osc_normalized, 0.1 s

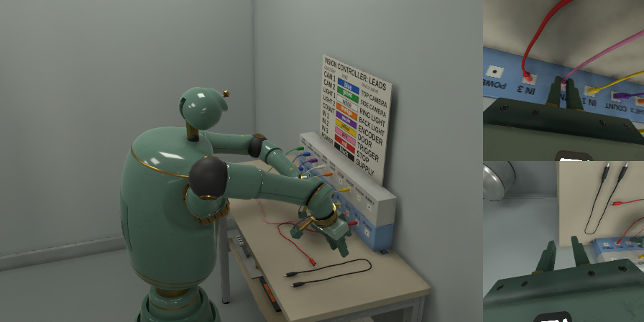R 408 -429 1017, 41 10 -90, -24 97 0, 31. L 624 -13 858, 71 1 -70, -2 100 0, 11. Base. Camera -135 -1414 1766, 25 88 -40, 96 -28 -3

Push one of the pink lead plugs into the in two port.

[0.000, 0.000, 0.000, 0.000, 0.000, 0.000, 0.44, 0.014, 0.001, -0.001, 0.000, 0.000, 0.000, 0.99, 0.000, 0.000, 0.000]
